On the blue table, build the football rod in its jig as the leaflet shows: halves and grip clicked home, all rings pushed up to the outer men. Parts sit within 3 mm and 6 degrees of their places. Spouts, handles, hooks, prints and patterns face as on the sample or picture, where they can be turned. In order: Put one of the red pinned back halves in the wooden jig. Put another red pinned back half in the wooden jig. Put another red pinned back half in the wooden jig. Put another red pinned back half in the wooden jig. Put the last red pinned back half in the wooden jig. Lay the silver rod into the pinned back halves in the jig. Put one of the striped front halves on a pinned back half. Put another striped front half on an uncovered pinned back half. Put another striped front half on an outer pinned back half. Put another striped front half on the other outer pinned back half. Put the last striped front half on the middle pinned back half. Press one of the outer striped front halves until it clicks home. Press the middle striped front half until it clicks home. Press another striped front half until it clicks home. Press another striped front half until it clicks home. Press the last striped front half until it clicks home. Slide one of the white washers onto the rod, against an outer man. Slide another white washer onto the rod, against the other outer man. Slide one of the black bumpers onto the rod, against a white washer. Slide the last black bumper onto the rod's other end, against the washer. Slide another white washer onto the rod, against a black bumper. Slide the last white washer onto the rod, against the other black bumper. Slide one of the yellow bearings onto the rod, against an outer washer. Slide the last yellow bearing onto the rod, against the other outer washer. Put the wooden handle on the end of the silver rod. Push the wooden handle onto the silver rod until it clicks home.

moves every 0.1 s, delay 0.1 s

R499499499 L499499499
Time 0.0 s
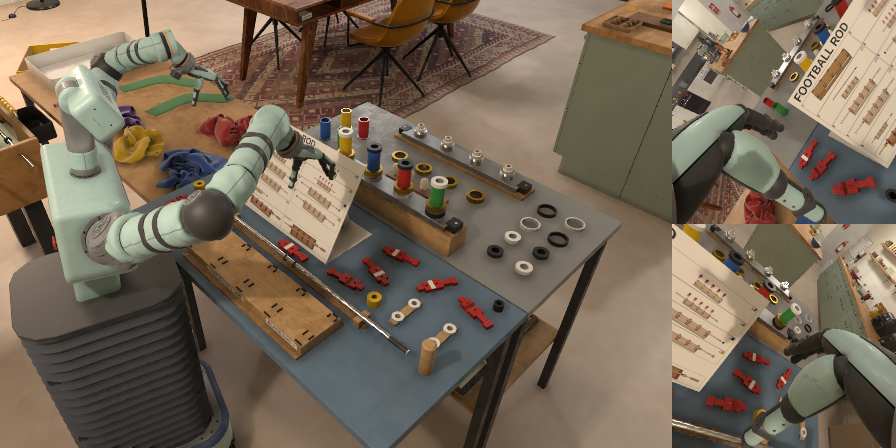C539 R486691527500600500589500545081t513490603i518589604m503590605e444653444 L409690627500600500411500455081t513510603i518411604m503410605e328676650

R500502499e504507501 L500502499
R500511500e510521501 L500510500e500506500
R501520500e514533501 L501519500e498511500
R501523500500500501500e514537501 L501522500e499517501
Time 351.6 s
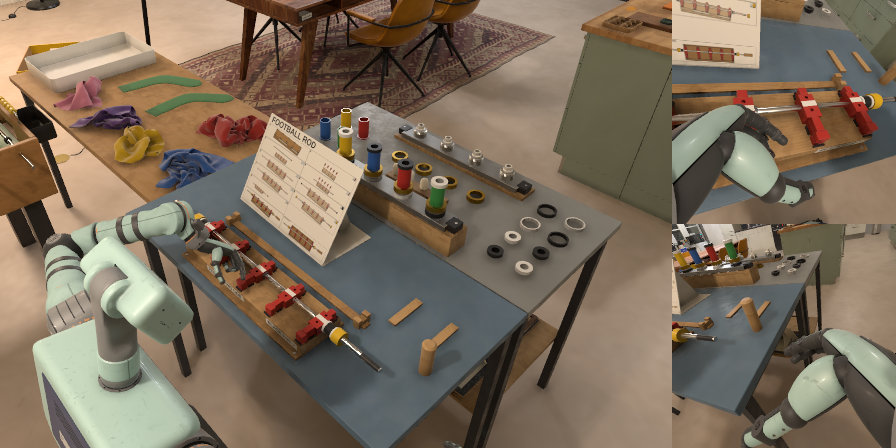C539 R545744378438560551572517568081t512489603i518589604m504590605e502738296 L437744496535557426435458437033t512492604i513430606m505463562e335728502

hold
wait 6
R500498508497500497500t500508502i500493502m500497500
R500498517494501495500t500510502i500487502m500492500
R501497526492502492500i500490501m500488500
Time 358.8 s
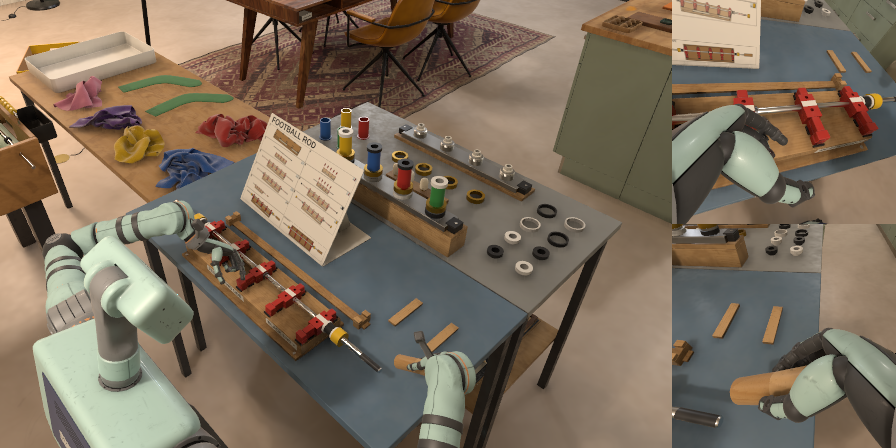C539 R545748434442569544579533552025t512518605i518555605m504555606e526734337 L437744496535557426435458437033t512492604i513430606m505463562e335728502

R495504491510501511500
R494505492510502511500
R495506492510502511500
R495508492509501511500
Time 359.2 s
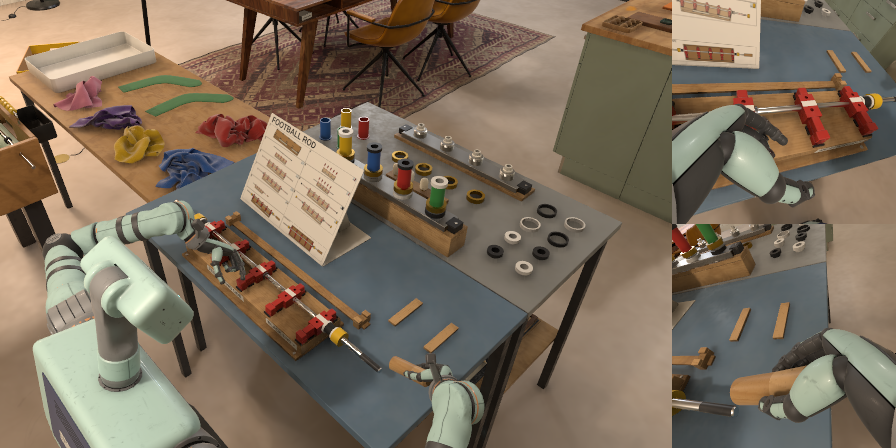C539 R543750431433550554573538556025t512518605i518555605m504555606e522741330 L437744496535557426435458437033t512492604i513430606m505463562e335728502

R494511493509501510500e488523496
R493514495508501509500e486526497
R492518496507501508500
R493519499505500506500
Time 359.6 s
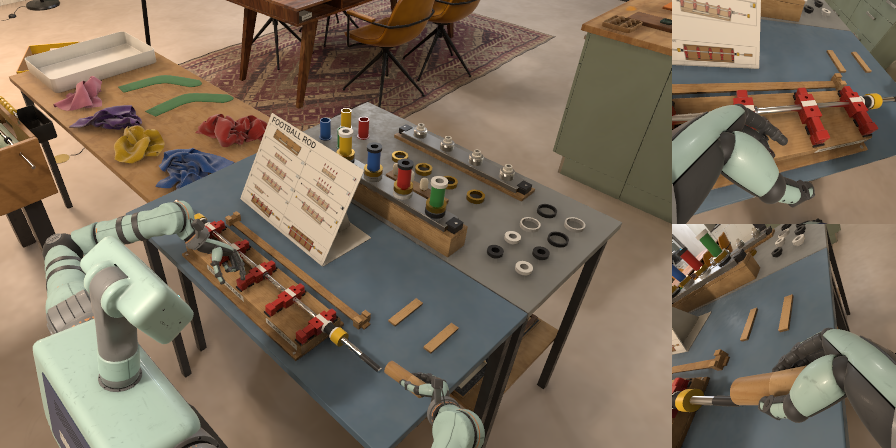C539 R541754428427531561568541560025t512518605i518555605m504555606e517751327 L437744496535557426435458437033t512492604i513430606m505463562e335728502

R494517501503500504500
R496510501t502511498
hold
hold
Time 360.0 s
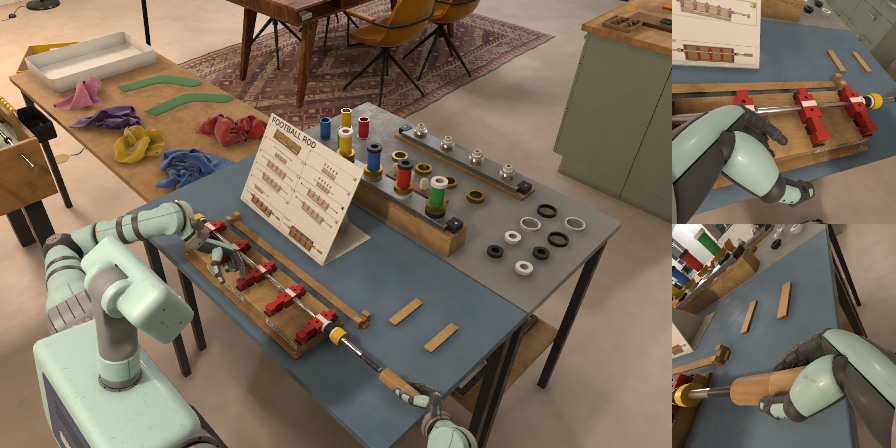C539 R539761429426523563566542562025t513518605i518555605m504555606e513757327 L437744496535557426435458437033t512492604i513430606m505463562e335728502

hold
hold
hold
R499498500
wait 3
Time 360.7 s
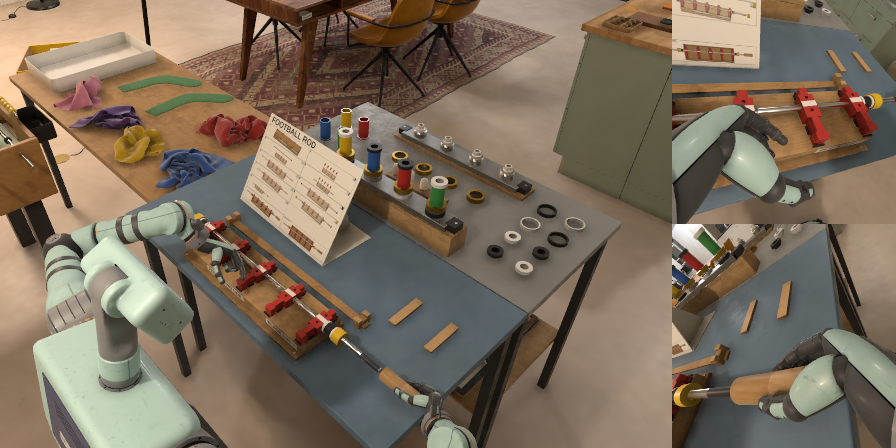C539 R538761429426523563566542562025t513518605i518555605m504555605e513757327 L437744496535557426435458437033t512492604i513430606m505463562e335728502

R498499501501500500500
R496500502
R495499503501500501500
R496498503
R497498502
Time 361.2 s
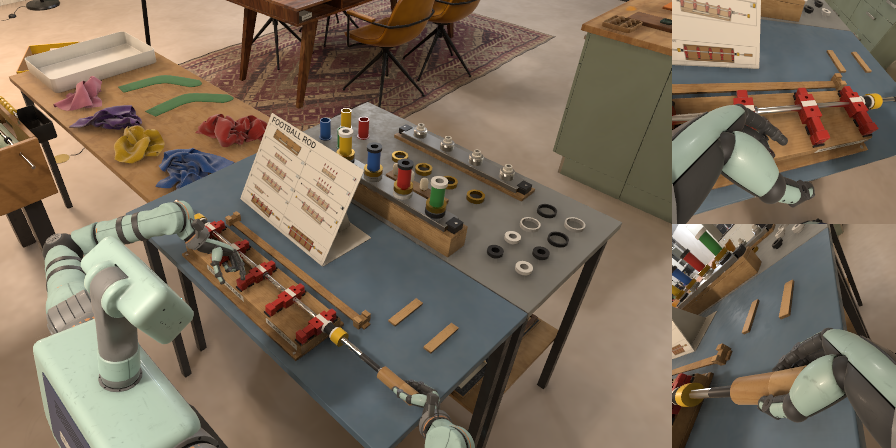C539 R537762430426522563566542563025t513518605i518555605m504555605e512758328 L437744496535557426435458437033t512492604i513430606m505463562e335728502

R497499501
hold
R498498500
R498498501
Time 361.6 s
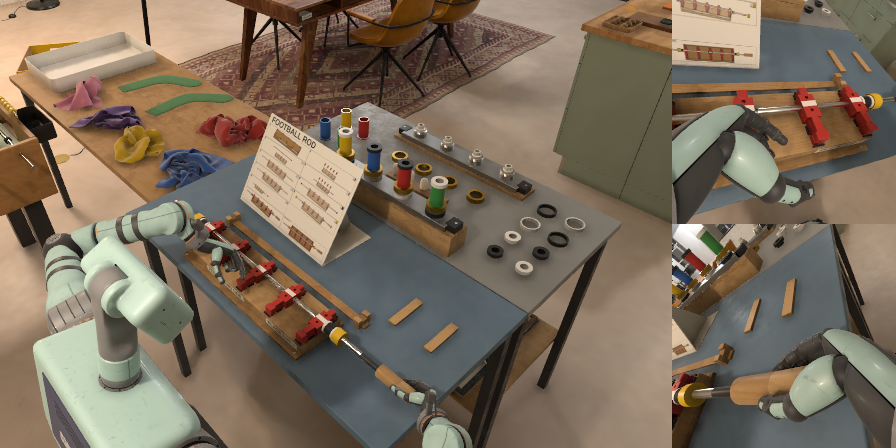C539 R537762431426522563565542563025t513518605i518555605m504555605e512758328 L437744496535557426435458437033t512492604i513430606m505463562e335728502

R498498501
R498499501
hold
R499498499
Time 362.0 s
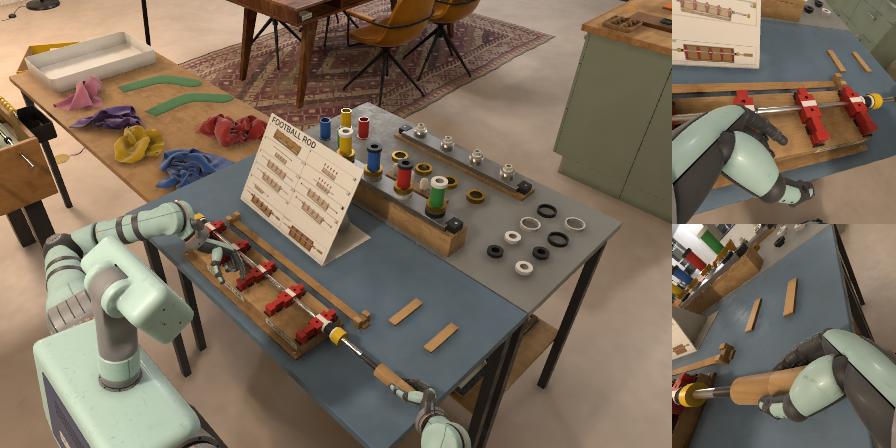C539 R536762432426522563566542563025t513518605i518555605m504555605e512758328 L437744496535557426435458437033t512492604i513430606m505463562e335728502

hold
hold
R497498503
R493498506
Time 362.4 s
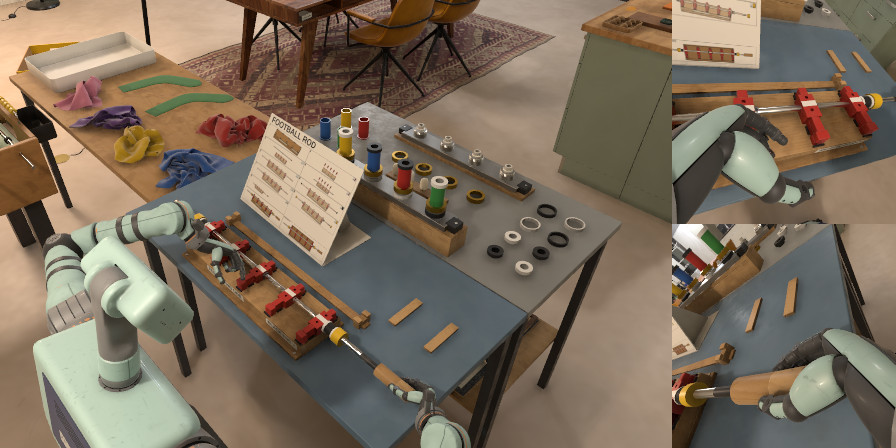C539 R536762432426522563566542563025t513518605i518555605m504555605e512758328 L437744496535557426435458437033t512492604i513430606m505463562e335728502

R491499508
R490499509
R489498510
R489498510
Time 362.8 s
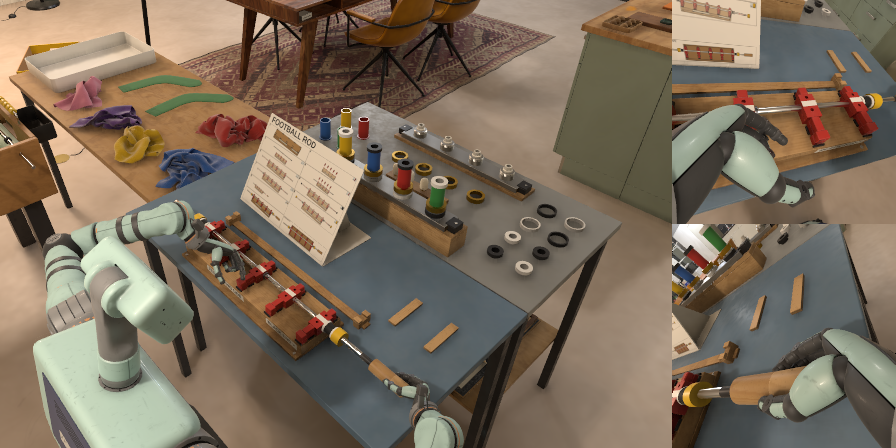C539 R532762435425522563565542563025t513518605i518555605m504555605e512759330 L437744496535557426435458437033t512492604i513430606m505463562e335728502

R488498510
R489498510
R492499507
R494499504
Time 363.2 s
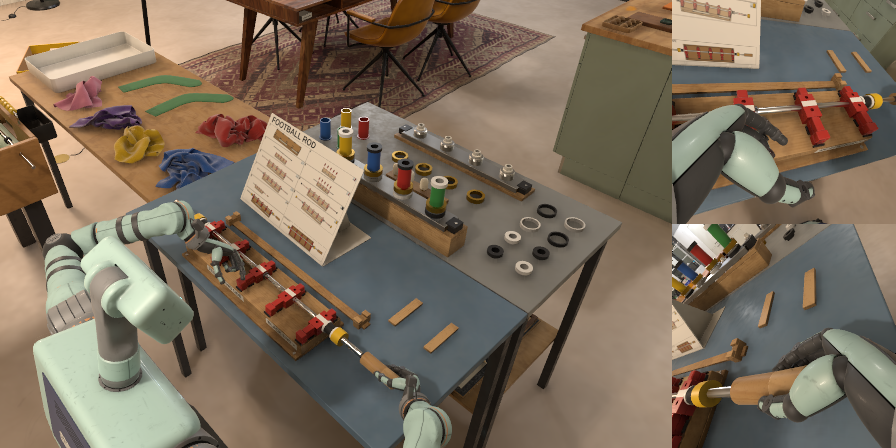C539 R528762440426522563566542563025t513518605i518555605m504555605e513760332 L437744496535557426435458437033t512492604i513430606m505463562e335728502

R496498502
hold
Rt500513497m500495498
Rt500514497i499493498
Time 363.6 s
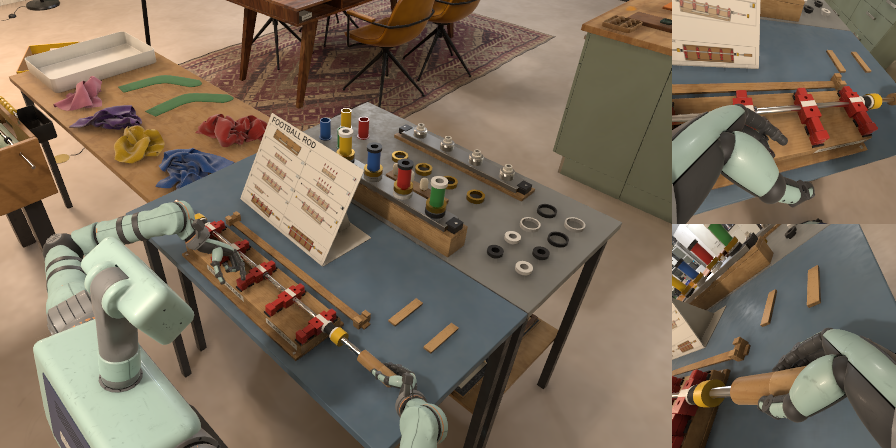C539 R527762441426522563566542563024t513518605i518555605m504555605e513760333 L438744496535557426435458437033t512492604i513430606m505463562e335728502

Rt500511498i499494499m500496499
Rt500504500i500498500m500498500
Rt501499500i501500500m500501500
Rt501498500i501501500m500501500
Ri500502500m500502500
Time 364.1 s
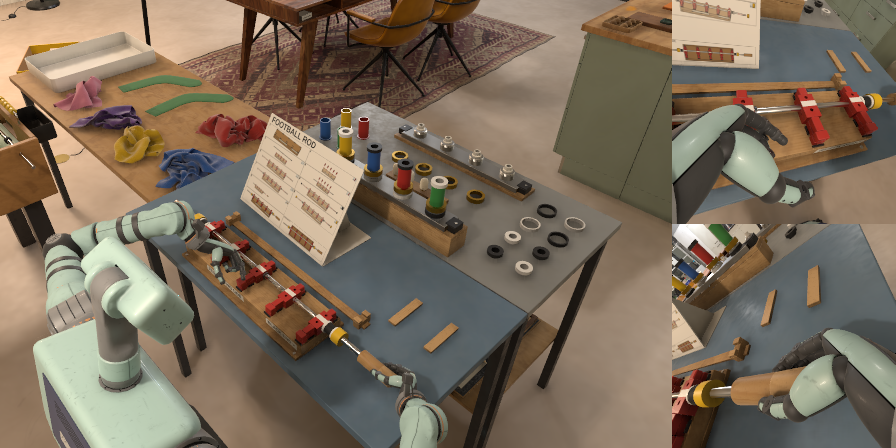C539 R527762441426522563566542563026t513517605i518555605m503556606e513760333 L437744496535557426435458437033t512492604i513430606m505463562e335728502

Rt500498500i500503500m500503500
Rt500495500i500507500m500507500
Rt500492500i500511500m500511500
Rt500495500
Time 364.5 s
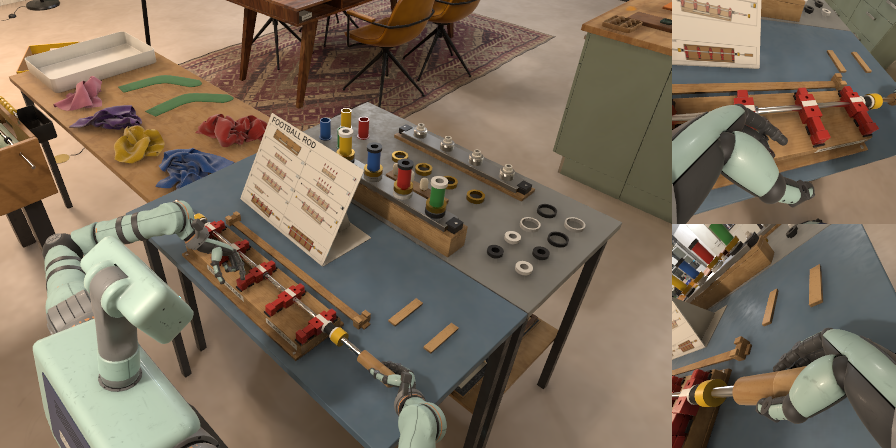C539 R526762442426522563565542563032t513515605i518559605m503559605e513760333 L437744496535557426435458437033t512492604i513430606m505463562e335728502

hold
Rt499500500
Ri500501500
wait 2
R500499498
R504499494501501502500
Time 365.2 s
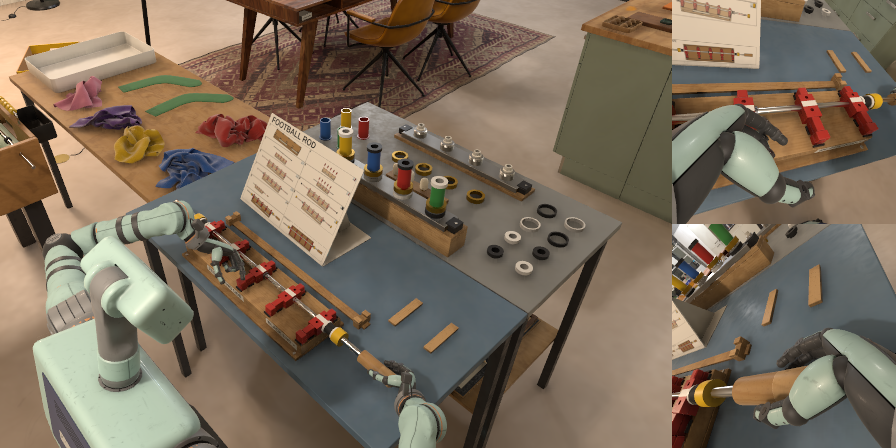C539 R526762442426522563566542563046t512510605i518568605m503568606e513760333 L437744496535557426435458437033t512492604i513430606m505463562e335728502

R508499490501503505500
R510499487502504508500
R510499485503504509500
R511500485503505509500
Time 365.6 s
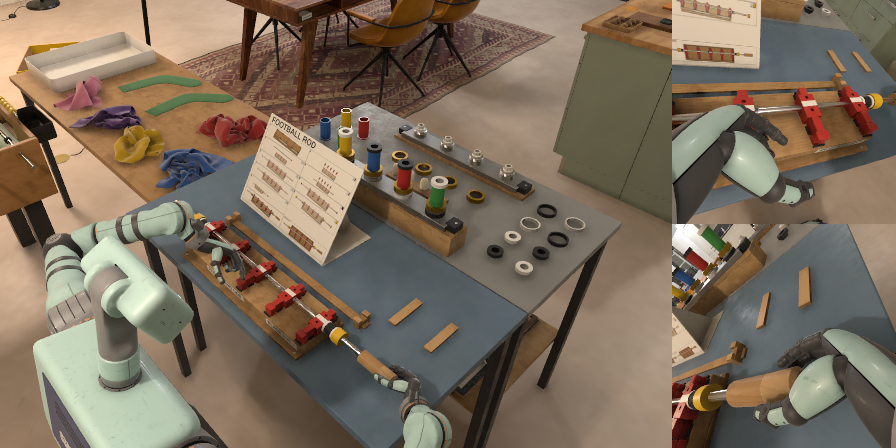C539 R529762438427516566565546561046t512510605i518568605m503568606e511760330 L437744496535557426435458437033t512492604i513430606m505463562e335728502

R511500485502505509500
R509499487502504507500
R507499489502503505500
R502497491501501503500
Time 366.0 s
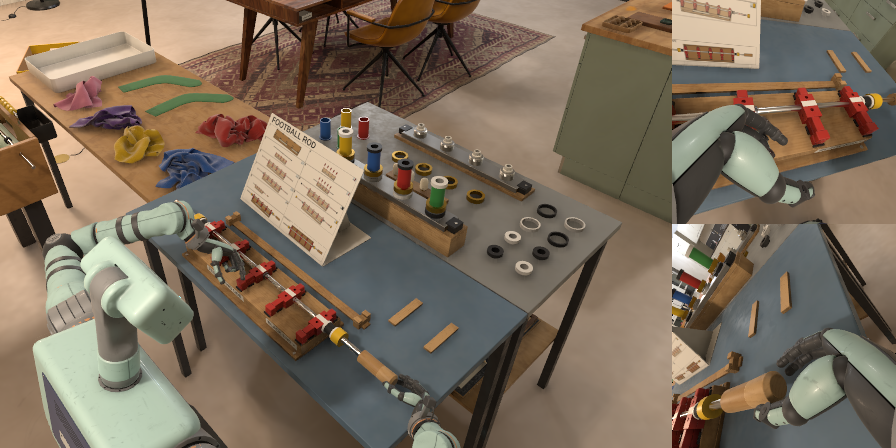C539 R534762432430504571563552558046t512510605i518568605m503568606e509761326 L437744496535557426435458437033t512492604i513430606m505463562e335728502

R497495492
R494492491e497500493
R492491490500500500500
R491492493
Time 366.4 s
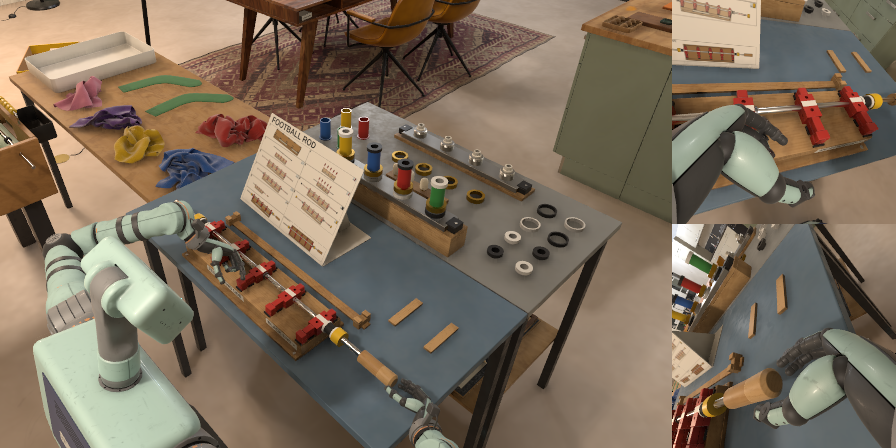C539 R534760429431501572562553558046t512510605i518568605m503568606e508761323 L437744496535557426435458437033t512492604i513430606m505463562e335728502

R491493497
R492496501
R493498504
R492499507
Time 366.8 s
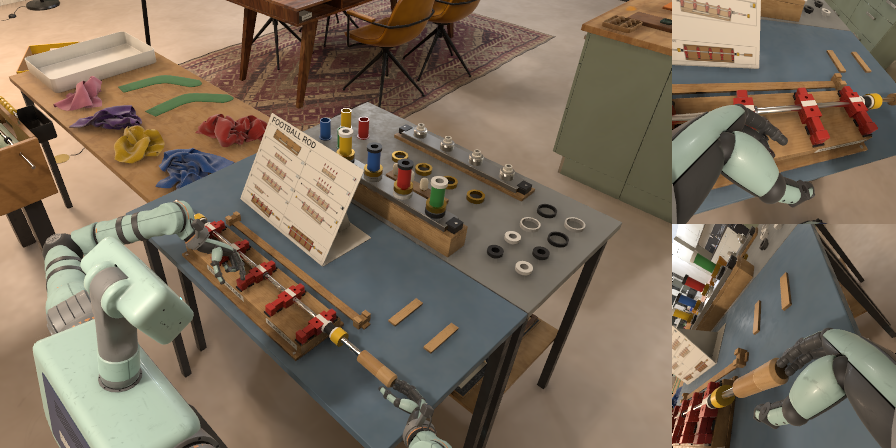C539 R531758427431502573562553558046t512510605i518568605m503568605e507760320 L437744496535557426435458437033t512492604i513430606m505463562e335728502

R490499509
R489498509i499501500m500501500
R488498510
R487498510
